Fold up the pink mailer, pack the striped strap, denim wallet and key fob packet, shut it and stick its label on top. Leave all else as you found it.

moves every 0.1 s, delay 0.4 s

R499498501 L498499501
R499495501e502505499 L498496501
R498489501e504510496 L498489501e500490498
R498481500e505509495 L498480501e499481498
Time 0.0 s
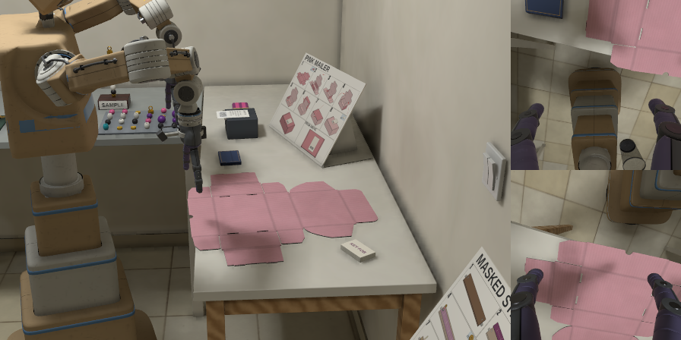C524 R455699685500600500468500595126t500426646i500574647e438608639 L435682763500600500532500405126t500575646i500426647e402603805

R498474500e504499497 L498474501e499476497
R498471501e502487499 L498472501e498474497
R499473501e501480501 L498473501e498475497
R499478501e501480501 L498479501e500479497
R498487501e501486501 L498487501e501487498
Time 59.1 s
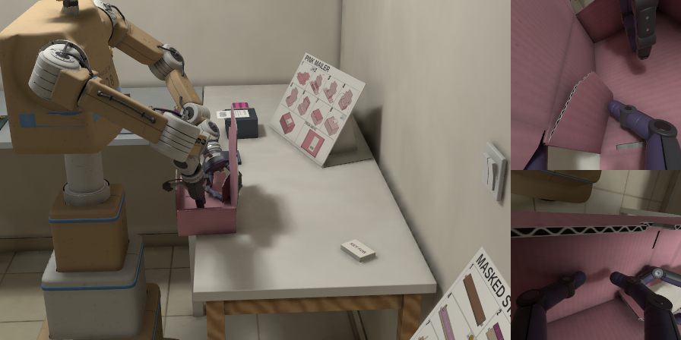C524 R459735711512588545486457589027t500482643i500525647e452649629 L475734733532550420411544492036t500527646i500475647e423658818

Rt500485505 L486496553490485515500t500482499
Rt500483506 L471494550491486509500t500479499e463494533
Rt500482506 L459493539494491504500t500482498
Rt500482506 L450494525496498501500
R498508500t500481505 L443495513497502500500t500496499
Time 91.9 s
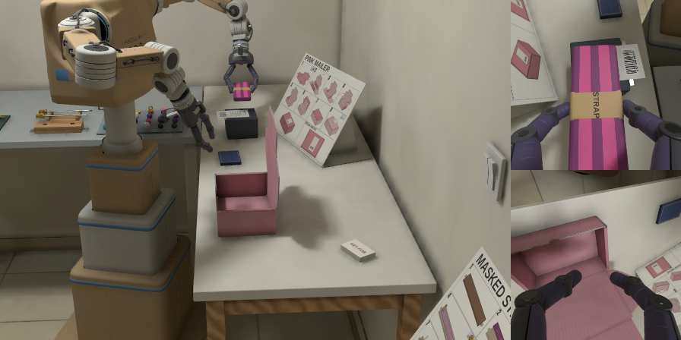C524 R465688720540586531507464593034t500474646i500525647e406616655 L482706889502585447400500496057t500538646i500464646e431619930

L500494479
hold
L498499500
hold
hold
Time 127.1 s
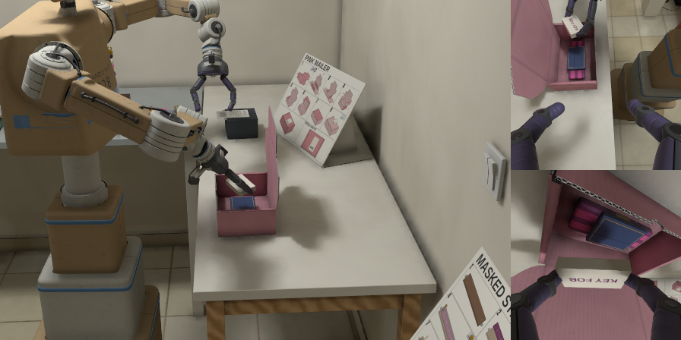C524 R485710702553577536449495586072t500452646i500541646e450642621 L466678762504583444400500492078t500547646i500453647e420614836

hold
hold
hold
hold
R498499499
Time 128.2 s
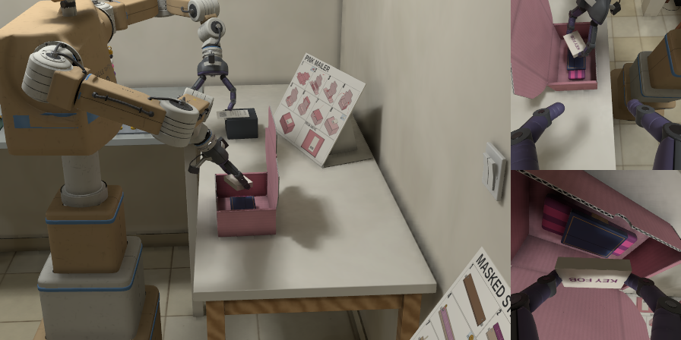C524 R484713711550582529450500587072t500452646i500541646e451643636 L465678762504583444400500492078t500547646i500453647e420614836

R504522499
R500518499
R499516499
R499508499
R499502499
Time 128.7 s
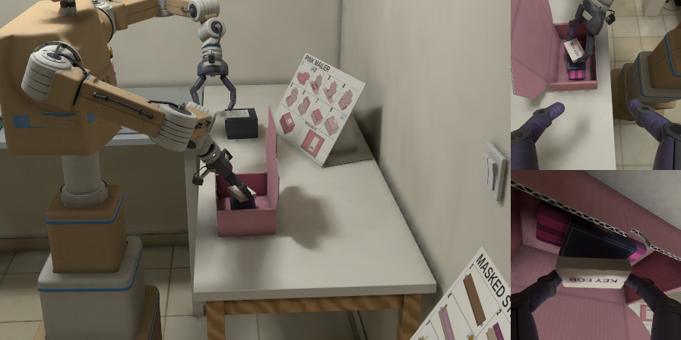C524 R486723710550582528450500587072t500452646i500541646e450646636 L466678762504583444400500492078t500547646i500453647e420614836

hold
hold
hold
hold
hold
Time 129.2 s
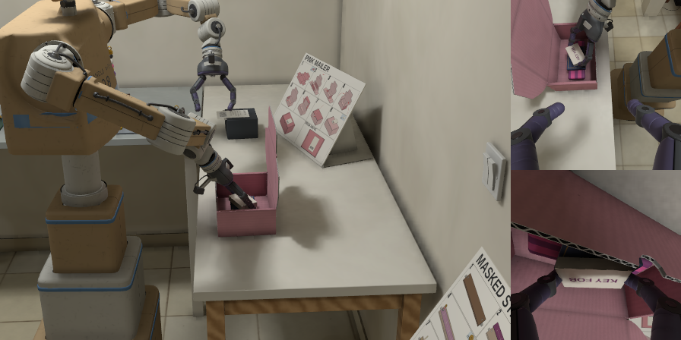C524 R486728710550582529450500587072t500452646i500541646e449648637 L465678762504583444400500492078t500547646i500453647e420614836

R499498498
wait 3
Rt500515499i500477496 L514497496490495497500t500490500i500512500
R499498499t500501500i500499500 L529495494480490493500
R499497500t500498500i500502500 L537495495475487491500t500491500i500512500
Rt500496500i500504500 L537495495474487491500t500489500i500512500
R499497499t500493500i500510500 L536495495474487492500t500489500i500512500
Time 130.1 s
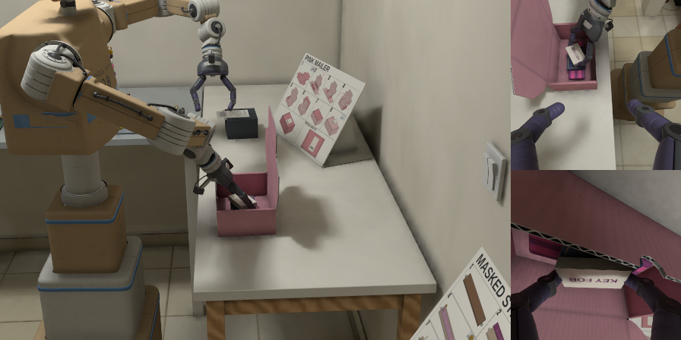C524 R486728710550582529450500587072t500452646i500541646e449648636 L467677761506580440400500490075t500546646i500454647e419615837

R499495498t500493500i500511500 L536495495474488492500t500488500i500512500
R499485499502501502500t500498500i500507500 L537495494473488492500t500497499i500505499
R498476502505503504500t500503500i500502500 L536496492473489492500t500489497i500516495
R497476506510507509500 L531497487476491493500t500496499i500506498
R496481509515510514500i500499500 L525497480481492494500t500487496i500518494
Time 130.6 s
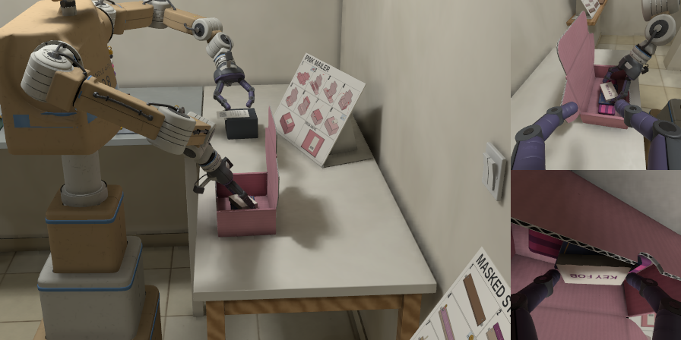C524 R486727710550582529450500587089t500444646i500550647e449648636 L487674758530545416405504468038t500528646i500473647e414626839

R497483510517511517500 L517498471488495496500t500500501i500500501e516523481
R496484510517511518500 L508498464495497498500t500492498i500511497
R496486510515511518500 L503498461t500506503i500489504
R496491509513510516500 L501498464
R497501506509506511500 L500499477
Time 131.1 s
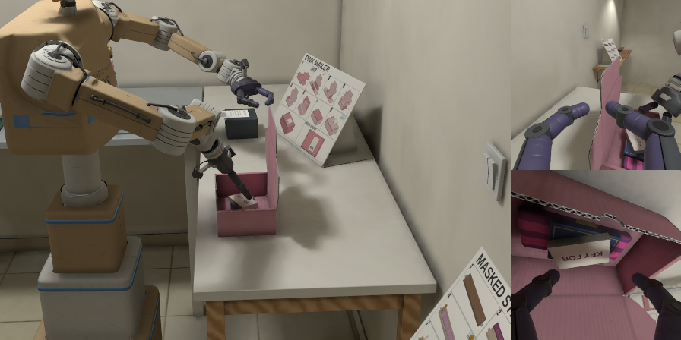C524 R485717714539583539464475590088t500447646i500552647e450647632 L503672751544510411410499455011t500517643i500489642e420641831

R498512502 L499499490
R499517500
R499515499
R498509499
Re500499502 L499498499
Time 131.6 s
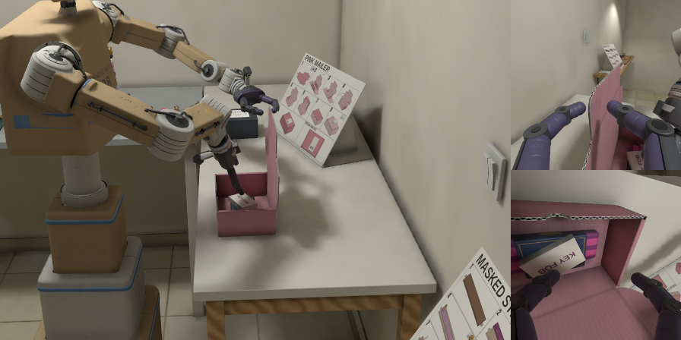C524 R484716718526583550485453587088t500447646i500552646e448650631 L504672737545509411411499454027t500522646i500479646e425644826

R498504499
Rt500495501
Rt500494501 Lt500495500i500504500
Rt500493501
Rt500492500 Lt500495500i500504500
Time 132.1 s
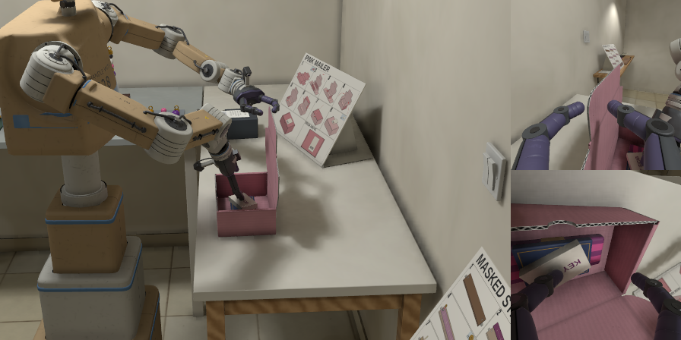C524 R484719718527583549484453587084t500451646i500552646e448651632 L504672737546509411411500454028t500522646i500478646e425644826

Rt500491500 Lt500495500i500504500
Rt500490500 Lt500495500i500504500
Lt500495500i500504500
Rt500489499 Lt500495500i500504500
Rt500489499 Lt500495500i500504500
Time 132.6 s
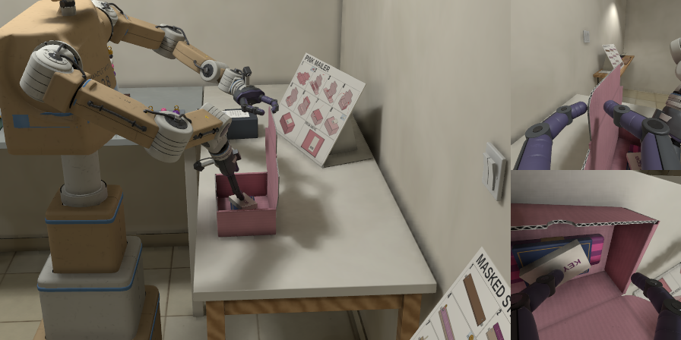C524 R484719719527583549484454587084t500451646i500552646e448650632 L504672737546509411411499454018t500517646i500482646e425644826

Rt500488499 Lt500495500i500504500
Lt500495500i500504500
Rt500488499 Lt500496500i500505500
Lt500499500i500501500
Rt500487499 Lt500491495i500515493
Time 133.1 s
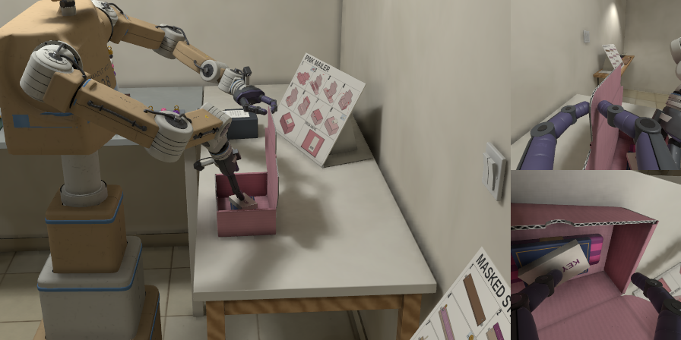C524 R484719719527583549484454587086t500450646i500552646e448650632 L504672737546509411411499454005t500509646i500488646e425644826

Lt500482489i500527484
Rt500487499 L499499498501500498500t500476485i500535477
L498499499506501488500t500478486
Rt500486498 L496500500511502477500
L496500500514503471500t500479487
L496501500515503471500
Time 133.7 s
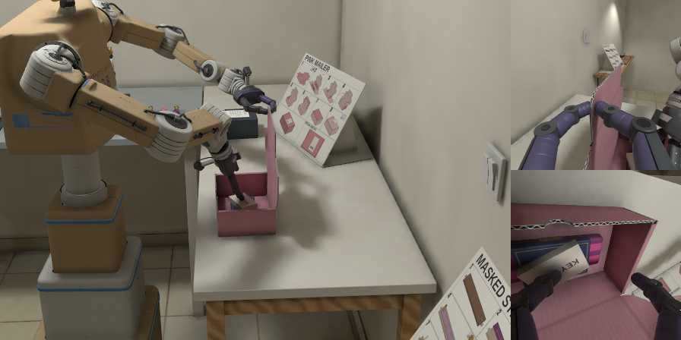C524 R484719719527583549484453587087t500449646i500552646e448650632 L504672737545509411411500454000t500504645i500490646e425644826

L496501500516503470500
L495501499516502469500e503494501
Rt500486499 L494503499515502470500
L493504499516503469500
L491506499516503469500
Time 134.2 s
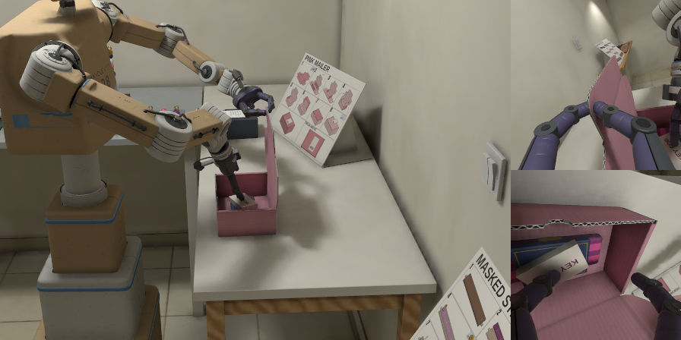C524 R484719719527583549484453587088t500448646i500552646e448650632 L503673737545508411421550465000t500504644i500490646e425643826

L490508499516503470500
L489509498516502470500
Rt500487498 L490510498516502470500
R498505496501501501500 L491511498516502470500
L492512498517503469500e503500498
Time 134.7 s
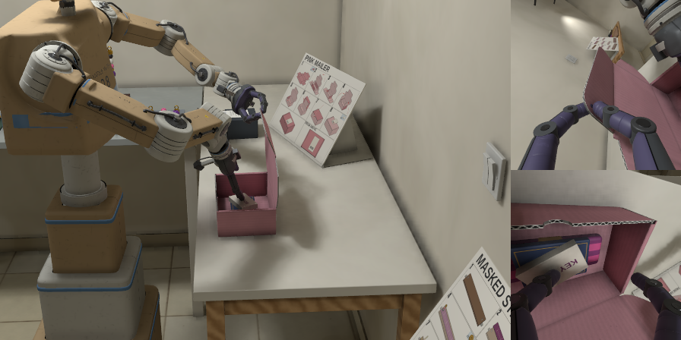C524 R484719719527583549484453587088t500447646i500552646e448650632 L499675736545507411457589486000t500504644i500489646e425642827

L493513498517503469500e504500497
L494513498516503469500e504501496
R498505497 L495514498516502469500
L497513498516502470500
L499513499516502469500
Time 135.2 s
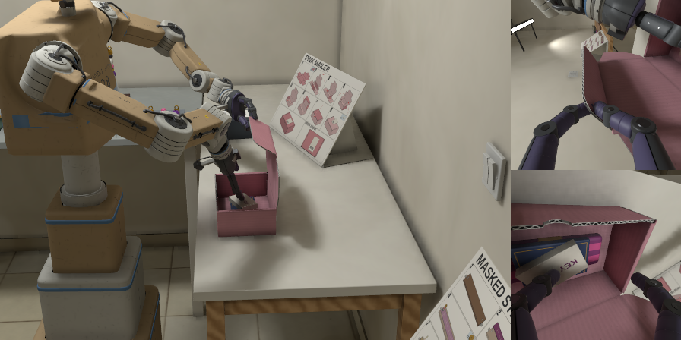C524 R484719719527583549485453587088t500447646i500552646e448651632 L495680736545508411509599513000t500504645i500490646e425642827

L501511499515502471500
L501507498510501481500
hold
hold
Rt500489499
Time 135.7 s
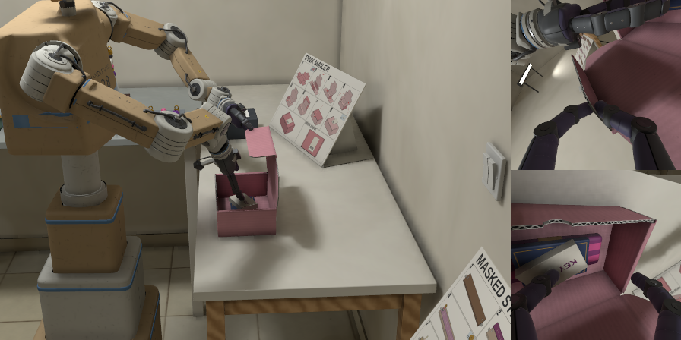C524 R484719719527583549485453587089t500447646i500552646e448651632 L494687736545508411557574535000t500506646i500491645e427645824

R498503497t500499500i500494500 Lt500482490i500526486
R498492497t500510500i500488500 Lt500494497i500509496
R498478497t500511500i500488500 Lt500501500i500499500
R498459498502500501500i500488500 L499497499t500503500i500497500
R497451495503502502500t500506500i500488500 L498497503500500501500t500505500i500495500
R496460485509508506500t500504500i500488500 L495496519496499509500t500514500i500489501
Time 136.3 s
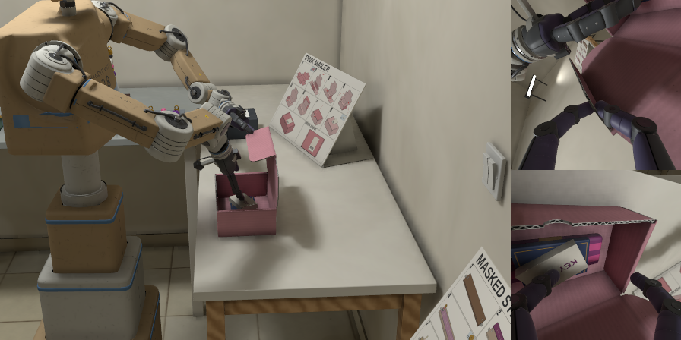C524 R484718719526583549485454587083t500448646i500548647e448650632 L494688736545508411561570537000t500507646i500491645e427645824

R495477474516515512500t500505500i500488500 L493495537492498518500t500512500i500488500
R495491465520519516500t500511500i500488500 L493495544488497525500t500508500i500491500
R496497463520520517500t500512500i500490500e475517450 L495496539486497527500t500502500i500496500e485494513
R498501461520520518500t500512500i500495500 L498499528486497529500i500503500
R500502462520519518500t500511500i500497500 L501500517486497530500i500505500
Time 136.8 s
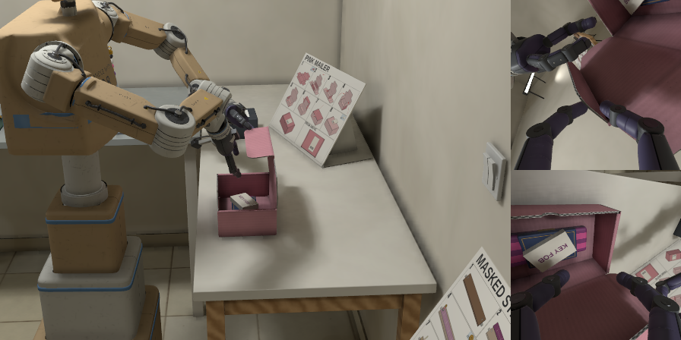C524 R483700713525579556499442582053t500460646i500530647e449647622 L493687744545509411552579534024t500519646i500479646e423643828

R501503460521518519500t500506499i500490497 L501502512485497531500
R502502459521518520500t500504500i500499500 L501501510485496531500
R505502460520517520500t500507498i500490497 L501500510486496530500
R508502460519517521500t500514495i500482492 L501501510487496531500
R511502461519516522500t500500501i500503501 L501501510487496531500
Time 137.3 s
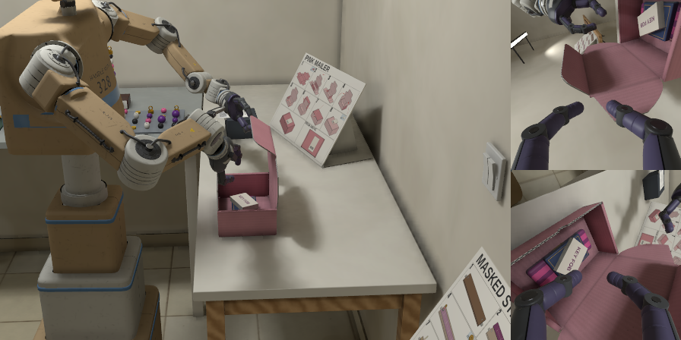C524 R482700695525564573544426550026t500477646i500520646e434655598 L493687757546510412503599512026t500521646i500479646e417641833

R514500461519515523500 L501501509487496531500
R518498462519514524500 L502501509487496532500
R522496463519514524500t500497501 L503502509488495532500
R528493467518513525500 L504502508488495532500
R533490470518512525500 L505502507489494532500e505497499
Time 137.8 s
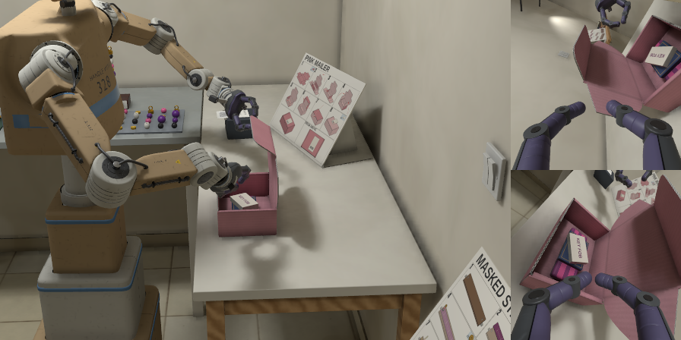C524 R488701675526548584580441509014t500482645i500513645e422657588 L494688763546513412451586487025t500521646i500480646e414642834

R538486479517510525500 L507503507489494532500e506496498
R538484490515509524500 L508504506490493532500
R525488512509506516500 L510507503490492532500
R508497531503503507500 L511508496491492530500
R497503538 L508507479495495520500
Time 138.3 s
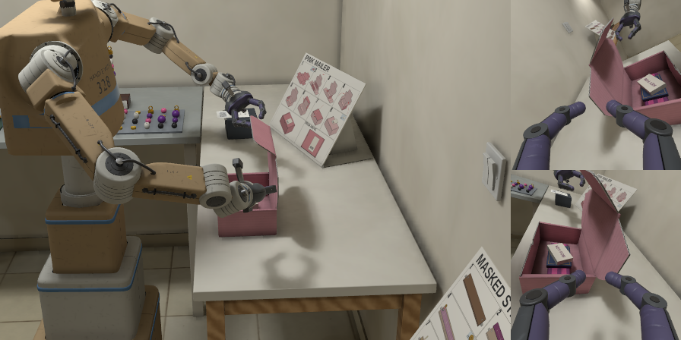C524 R503697659527531591596484477023t500479646i500519646e431654592 L496690767545520413416542466025t500521646i500480646e415641834

R496502533 L505505464498497509500
R497501519 L503504458500499502500
L502503464
R498498500 L500500479
hold
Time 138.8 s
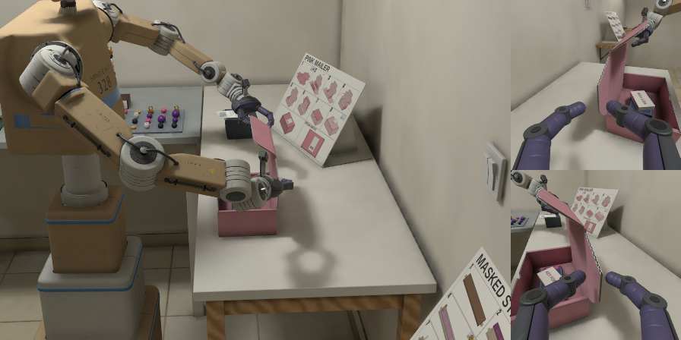C524 R509695672528528592596500471023t500479646i500520646e437655602 L501694761544527414411500454025t500521646i500480646e420643830

hold
hold
hold
hold
hold
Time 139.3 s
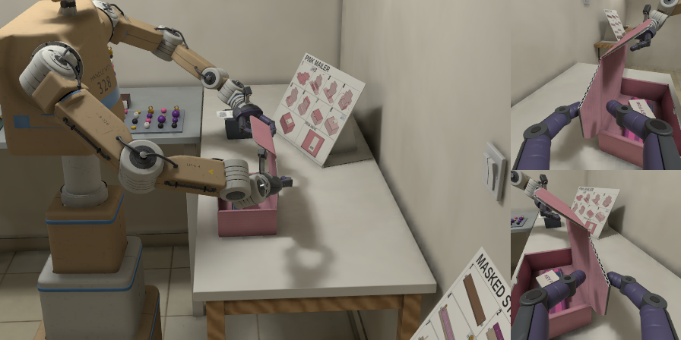C524 R509695674528528592596500471023t500479646i500520646e436656603 L502696751544528415411500454025t500521646i500479646e422646827

R497499500
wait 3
Rt500506500i500495500 Lt500495500i500504500
hold
Rt500506500 Lt500495500i500504500
Rt500506500i500495500 Lt500495500i500499500
Rt500506500i500495500 Lt500495500
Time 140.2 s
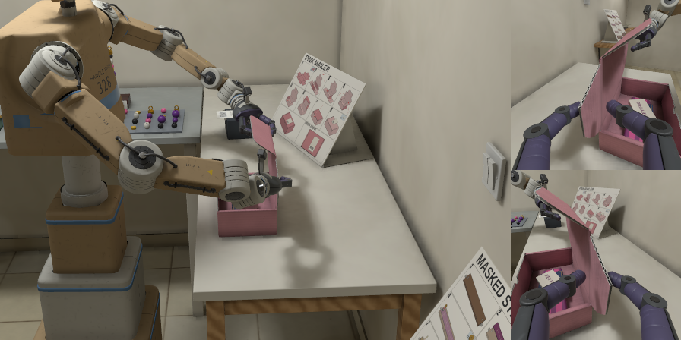C524 R509696674528528592596500471023t500479646i500520646e436656603 L502696751544528415411500454025t500521646i500480646e422646827

R498498500t500506500i500495500 Lt500495500
Rt500506500i500495500 Lt500495500
Rt500503500i500499500 Lt500495500
Rt500506496i500490495 Lt500495500
Rt500515491i500476487 Lt500497499i500505499
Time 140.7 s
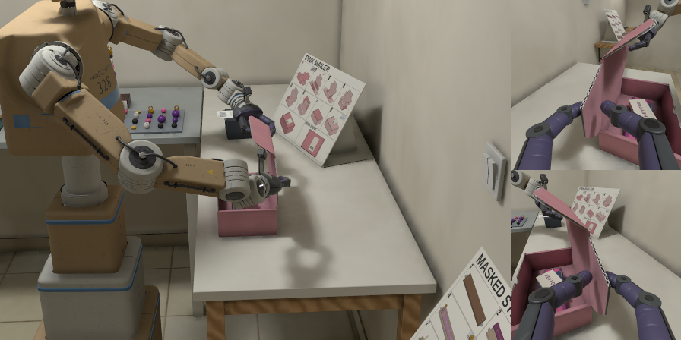C524 R509696674528528592596500471006t500490646i500512647e436656603 L502696751544528415411500454015t500512646i500481647e422646827

Rt500522486i500466478 Lt500491495i500517494
Lt500498500i500505500
Rt500522487 L499498499t500495498i500508497
Lt500487493i500518492
Ri500468479 Lt500479486i500531482
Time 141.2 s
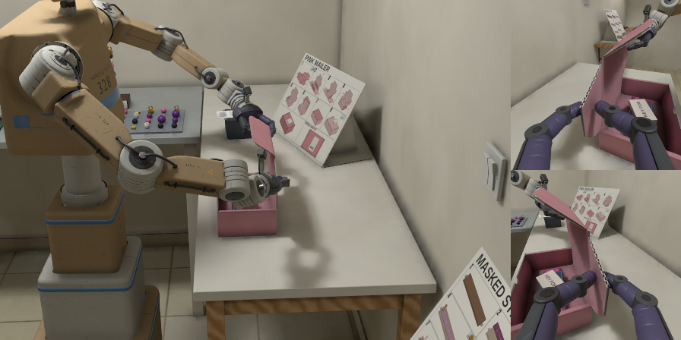C524 R509696674528528592596500471000t500494645i500509646e436656603 L502696751544528415411500454007t500506646i500482646e422646827

hold
Lt500479488i500531482
Lt500480488
R497499500500501500500 L499499500
R495501499500503500500 L499501499500498500500
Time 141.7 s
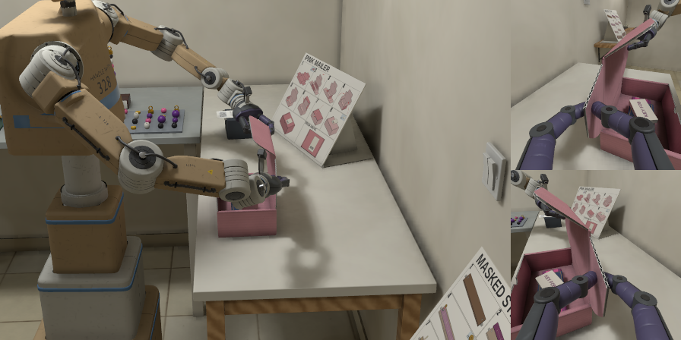C524 R509696674528528592596500471000t500495644i500508645e436656603 L502696751544528415411500454000t500501643i500487645e422646827

R493502499500506500500 L497501497500496500500
R490501499500508500500 L493501497500493500500
R488501500500510500500 L490501495500491500500e491502506
R488501501500511500500 L489501494500489500500
R487501503501513500500e469519493 L487501492500487501500
R486501506501514500500e469518496 L487501490500487501500
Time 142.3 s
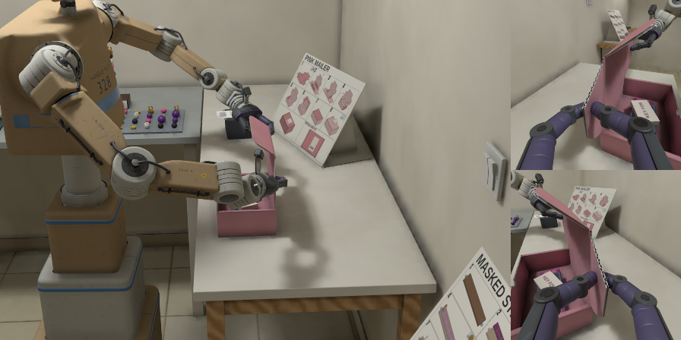C524 R507696674534528590593500464000t500495644i500509645e430661600 L501696751548527417414501450000t500500643i500487645e420647828

R485500509501514500500e469519501 L487500488500486500500
R486500511500514500500t500519488i500467479e471521507 L488500485499485500500t500483490i500533481
R487500513501515500500e473520512 L489500483499485500500
R489499515501516500500 L491499481499485500500
R490499516501516500500 L493499482500485500500
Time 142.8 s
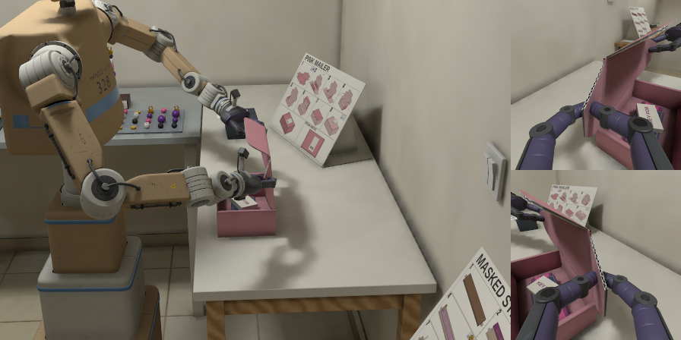C524 R502696675554528580583499444000t500496644i500509645e414671596 L497696749566528430427501432000t500499643i500486645e414649831

R492499517500517500500 L494499482500483500500t500482488i500532482
R493499517500518500500 L495499483500482500500
R494499517500519500500t500521487i500469481 L496498483499481500500t500480487i500530483
R495499516501515500500 L497499484499485500500
R497500514 L498499486500492500500
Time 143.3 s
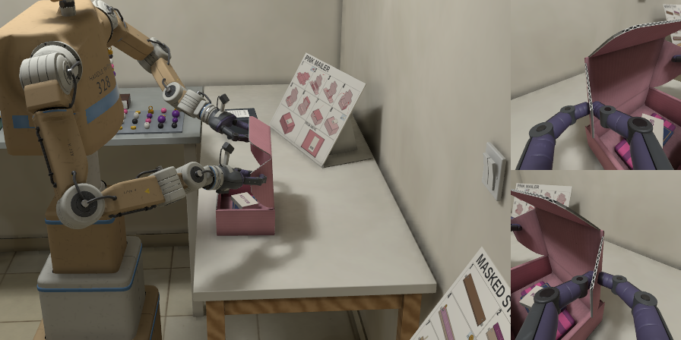C524 R498696680573528562564500423000t500495644i500508644e400680604 L494696742582528451448501414000t500501644i500488644e412659825

R499499511 L499499489
hold
hold
hold
R494501508500500500500 L494502496500504500500
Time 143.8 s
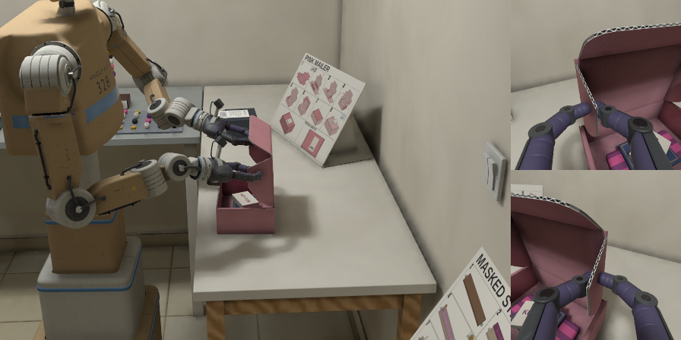C524 R498696684585528545547500412000t500494645i500508644e393687618 L494696738591528469468500405000t500502645i500486644e411671812

R490503510499501500500 L489505497500506500500
R487504512499501500500 L486507498500507500500
R488503512500500500500 L487507498500507500500
R488503513500500500500 L490505497
R489503512500500500500
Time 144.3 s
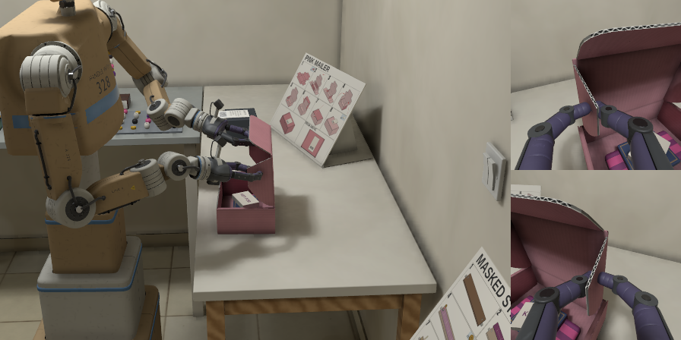C524 R496697685586528543544500410000t500494645i500509644e391687620 L492697738591527468467500406000t500502645i500486644e410671813

R492502511
hold
hold
hold
R491504508500498500500 L493505493
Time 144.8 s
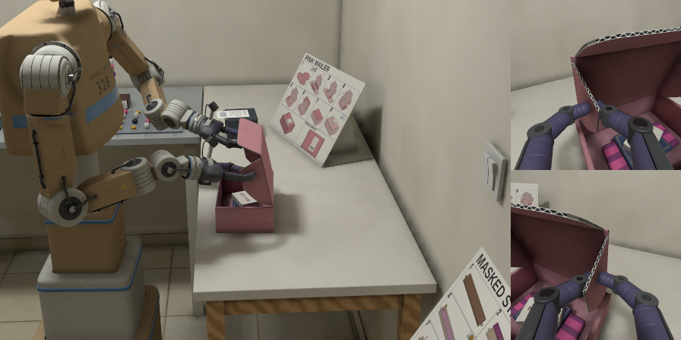C524 R492698687588527539540500409000t500494645i500509645e386688625 L489699739590527465463501407000t500502645i500486644e408670815

R485508508 L487509493499504500500
R482511508500498500500 L484512494499505499500e496502501
R483511507501498499500 L485513495499504498500e496502501
R484512506501498498500 L486514495499504498500
R486513505501498498500 L487514496
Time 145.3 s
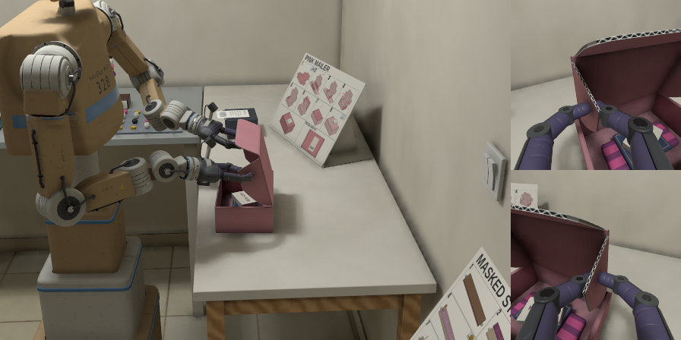C524 R490699687589526538539500408000t500494645i500509645e383688625 L488700739590526465463500407000t500502645i500485644e407671815

R487514503501497499500 L488514498499503499500
R488515502501497499500 L489515501
R489515501 L490515503500502499500
R490514500500498500500 L492513503500502499500
R492511499 L494508501
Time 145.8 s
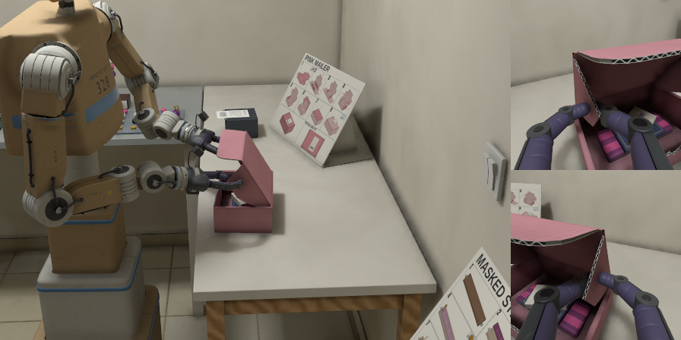C524 R483705687590522538539500408000t500494645i500509645e377688625 L482707740590522462461500408000t500502645i500486644e403673815

L496503499
R497503500500499501500
hold
Rt500523486
Lt500483490i500523489
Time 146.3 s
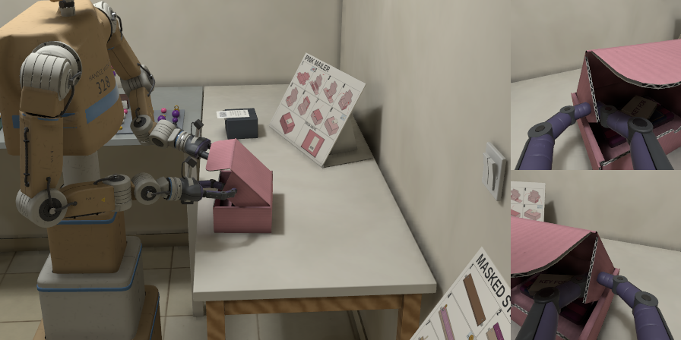C524 R480710687590520539540500408000t500494645i500508645e375688623 L479712742590520461460501408000t500502645i500487643e400674815

Lt500494497i500508497
L498498497t500501500i500499500
Lt500503500i500497500
L499497498t500505500i500495500
L500497499t500521500i500481502
L498497500t500524501i500470502
L487497503500501500500t500525501i500475502
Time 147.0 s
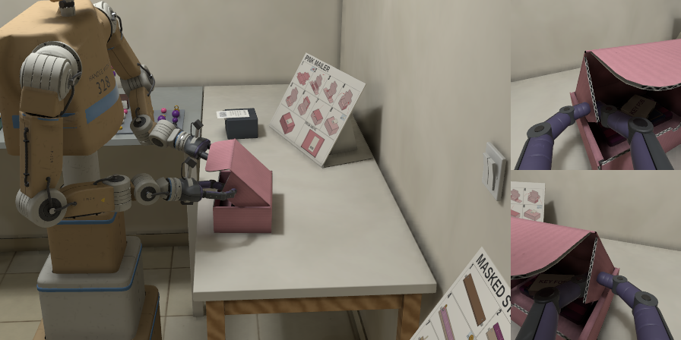C524 R480710687590520539540500408000t500493645i500508644e375688624 L479712741590521461460501408002t500503645i500485644e400674815

L475497506500504501500i500491501
L472496512501510502500i500504500
L477494518503516503500i500508501
L486491524505524505500i500506500
L495489527507530507500
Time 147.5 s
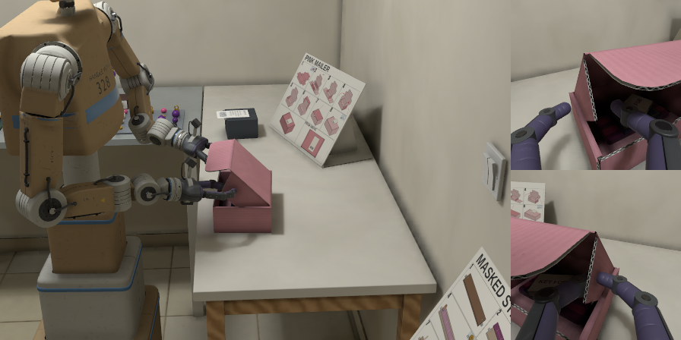C524 R480710687590520539540500408000t500493645i500508644e374688624 L474711742589521459458500409057t500532646i500458646e398672818

L500485528509532509500
L502479525510532510500
L506465514512531509500
L510453501514529507500e525460504
L512452484517527502500
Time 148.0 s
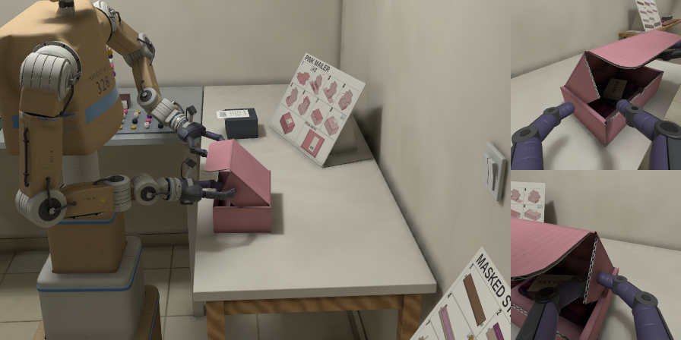C524 R480710687590520539540500408000t500494645i500508644e374688623 L467707753563534430425503434052t500534646i500466646e400647838

L512455469519525496500
L508471454518521488500
L505484445517517481500
L502493442513513481500
L501497446509508485500
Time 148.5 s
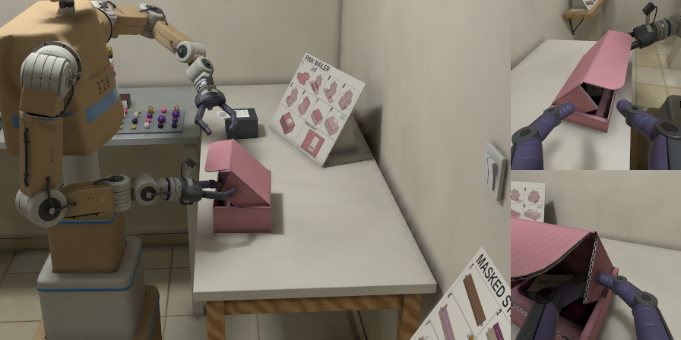C524 R480710687590520539540500408000t500493645i500508644e374688623 L471688751524557421403508477052t500534646i500466646e413629839

L499500450504504491500e532506468
L498502451501501494500e528508467
L498504451500500495500
L497505452500500495500
L498504452500500495500
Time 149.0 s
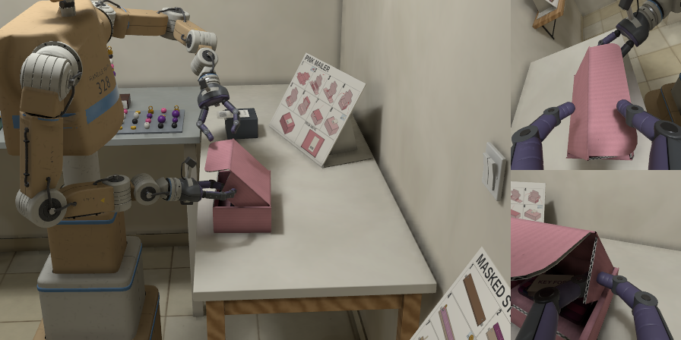C524 R480710687590520539540500408000t500493645i500508644e374688624 L473685724525566429407536501052t500534646i500466646e433631824

L497503455500499496500
Rt500524485i500469482 L498502471
hold
L499499499
hold
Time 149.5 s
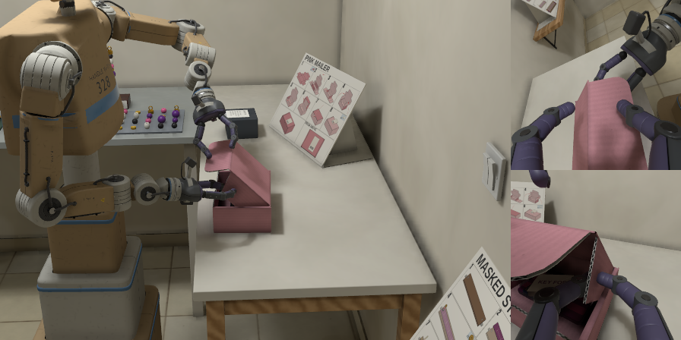C524 R480710687590520539540500408000t500493645i500508644e374688624 L473688700529564429410543502052t500534646i500466646e445637804

Rt500518489i500476487
Rt500507497i500491497
R498501500t500499500i500501500
R499500500t500497500i500503500
R499499500t500495500i500505500
R499498500t500481500i500519501
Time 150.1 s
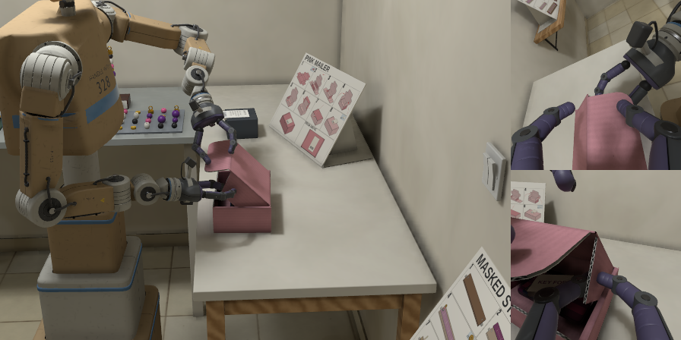C524 R480710687590520539540500408000t500493645i500508645e374688623 L473688697530564429410544501052t500534646i500466646e446638802

R497498500t500472500i500532501
R486499500500498500500t500468500i500532501
R475500500500497500500i500521501
R468501499500495500500i500510500e484494482 Lt500501499
R470501496499492501500
